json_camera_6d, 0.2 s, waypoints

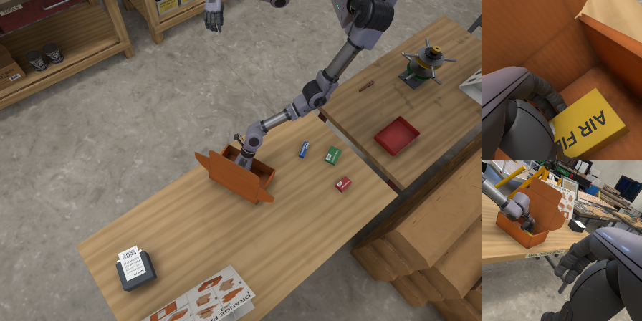R -98 -630 1477, 11 66 74, -21 75 -63, 46, tips 15 16 124, 23 77 126, 5 77 125, -14 77 122, -35 78 110. L -19 62 1487, -4 43 90, 51 -76 39, 56, tips 15 -8 124, 23 -80 126, 5 -80 125, -14 -80 121, -34 -74 109. Base. Camera 2190, 5 -43 -90
{"right": {"position": [-0.098, -0.630, 1.477], "rotation": [0.972, 0.087, -0.220, -0.210, 0.747, -0.631], "gripper": 0.046, "thumb": [0.015, 0.016, 0.124], "index": [0.023, 0.077, 0.126], "middle": [0.005, 0.077, 0.125], "ring": [-0.014, 0.077, 0.122], "little": [-0.035, 0.078, 0.110]}, "left": {"position": [-0.019, 0.062, 1.487], "rotation": [-0.857, -0.481, 0.186, 0.514, -0.765, 0.389], "gripper": 0.056, "thumb": [0.015, -0.008, 0.124], "index": [0.023, -0.080, 0.126], "middle": [0.005, -0.080, 0.125], "ring": [-0.014, -0.080, 0.121], "little": [-0.034, -0.074, 0.109]}, "base": [0.000, 0.000, 0.000]}

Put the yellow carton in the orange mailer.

{"right": {"position": [-0.098, -0.630, 1.477], "rotation": [0.972, 0.087, -0.220, -0.210, 0.747, -0.631], "gripper": 0.046, "thumb": [0.015, 0.016, 0.124], "index": [0.023, 0.077, 0.126], "middle": [0.005, 0.077, 0.125], "ring": [-0.014, 0.078, 0.121], "little": [-0.034, 0.078, 0.110]}, "left": {"position": [-0.019, 0.062, 1.487], "rotation": [-0.857, -0.481, 0.187, 0.514, -0.765, 0.389], "gripper": 0.058, "thumb": [0.015, -0.007, 0.124], "index": [0.023, -0.081, 0.126], "middle": [0.005, -0.082, 0.125], "ring": [-0.014, -0.081, 0.121], "little": [-0.034, -0.075, 0.109]}, "base": [0.000, 0.000, 0.000]}
